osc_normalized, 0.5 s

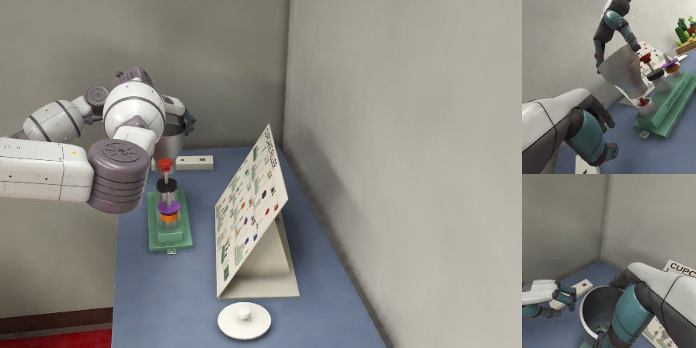R 673 363 239, -7 38 -92, 97 26 3, 113, tips 21 -7 153, 34 128 154, 8 124 155. L 659 519 106, 37 -26 -89, -73 51 -45, 29, tips 22 -33 153, 34 -83 154, 9 -83 154. Base. Camera 442 -1226 914, 29 84 -45, 95 -31 3

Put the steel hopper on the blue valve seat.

[-0.016, 0.010, -0.036, 0.000, 0.000, 0.006, -0.65, 0.008, 0.005, 0.004, -0.006, 0.000, -0.002, 0.005, 0.006, -0.003, 0.000, 0.000, 0.000, 0.000, 0.000, 0.000, 0.51, 0.000, 0.000, 0.000, 0.000, 0.000, 0.000, 0.000, 0.000, 0.000, 0.000, 0.000, 0.000]
